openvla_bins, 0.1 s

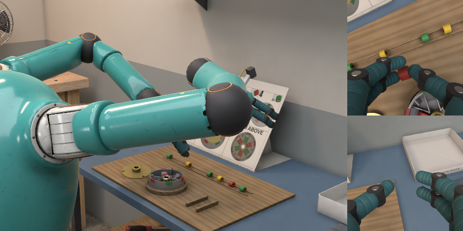R 236 5 1324, 73 44 52, 46 25 -85, 27, tips 0 -23 146, 12 21 146, -12 22 146. L 33 109 1606, 43 63 65, 33 56 -76, 6, tips 0 13 145, 12 -7 146, -12 -13 146. Base. Camera 674, 0 -96 -29

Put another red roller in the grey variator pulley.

128 128 128 128 128 128 55 128 128 128 128 128 128 128 128 128 116 133 115 121 125 135 5 128 128 128 128 128 128 128 128 128 128 128 128
